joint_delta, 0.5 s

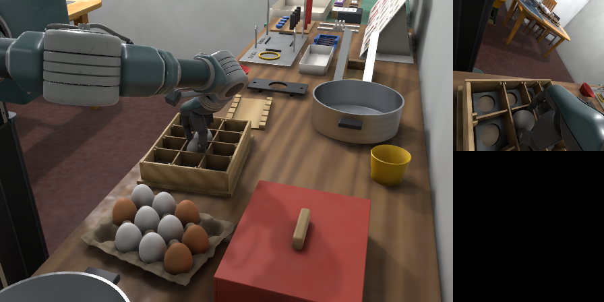R joints 97 17 -111 94 -45 60 97, 405 97 60, 2 2 -100, -77 64 0, 18, tips 15 25 124, 15 71 125, 6 45 63, -10 42 56, -22 42 51. Torso joints 661. Base. Camera 751 -739 566, -27 82 -50, 95 31 0

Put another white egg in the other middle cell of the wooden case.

R501499498501498499502505t500497500i500503500m500500500r500500500l501499500 B500500500
